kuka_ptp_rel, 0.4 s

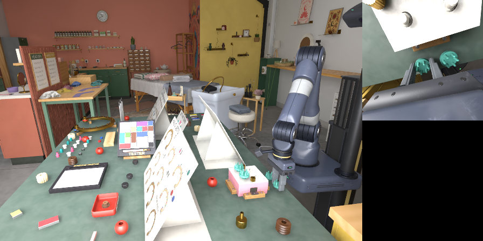R joints -45 26 106 0 48 41, 314 259 18, 0 0 -100, 7 -100 0, 36. Torso joints 411. Base. Camera 736 997 547, -6 -95 -31, -100 7 -3

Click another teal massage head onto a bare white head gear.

PTP_REL {A1 -0.07, A2 -6.70, A3 -3.50, A4 -0.07, A5 10.16, A6 0.19}
GRIP(26.5)
